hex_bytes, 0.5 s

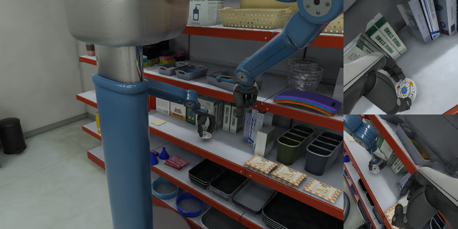R 311 497 1124, 1 100 -1, 25 1 97, 15, tips 24 41 155, 25 92 156, 9 62 105, -14 57 94, -30 56 85. L 206 748 1437, 0 100 -1, -72 0 -69, 59, tips 21 -25 177, 34 -103 178, 9 -108 178, -15 -61 80, -31 -59 72. Camera 809, 0 40 92, 100 1 0

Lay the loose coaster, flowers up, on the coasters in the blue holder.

8067F87FD800800800E448008008008008008008008008008008008008008008006F5B773CD8D77D7741ABD800800800800800800800800800800800800800800800
